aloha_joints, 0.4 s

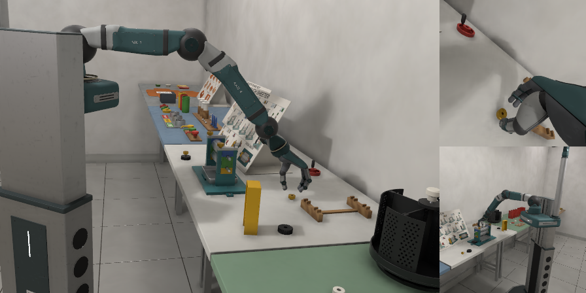R joints 63 80 60 3 0, 399 -623 896, 0 0 -100, 46 -89 0, 37, tips 15 21 124, 21 73 125, 4 72 125. Torso joints 849. Base. Camera -943 -892 1389, 89 37 -26, 39 -92 6
[1.094, 1.399, 1.049, 0.051, 0.005, 0.38, 0.015, 0.021, 0.124, 0.021, 0.073, 0.125, 0.004, 0.072, 0.125, 0.849, 0.000, 0.000, 0.000]

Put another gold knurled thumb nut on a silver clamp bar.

[1.093, 1.475, 0.977, 0.043, 0.005, 0.33, 0.015, 0.024, 0.124, 0.021, 0.071, 0.125, 0.004, 0.070, 0.125, 0.849, 0.000, 0.000, 0.000]
